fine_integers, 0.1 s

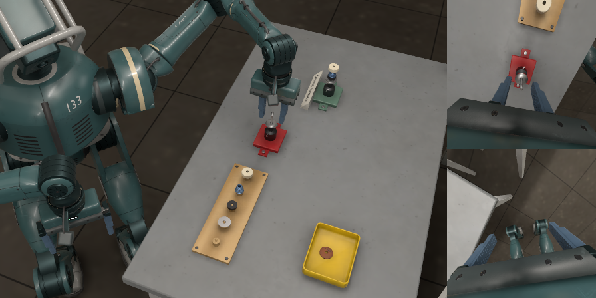R 417 -7 91, 0 0 -100, 0 -100 0, 110. L 249 517 93, -1 1 -100, -70 -71 0, 42. Base. Camera 1065 40 1046, -60 25 -76, 38 92 0
41663,-693,9064,31412,-1,0,11000,24874,51686,9273,-29032,11958,143,4189,0,0,0

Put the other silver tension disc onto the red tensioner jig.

41666,-690,9061,31413,0,-2,11000,25601,51035,11931,-29039,11962,154,4189,0,1,0
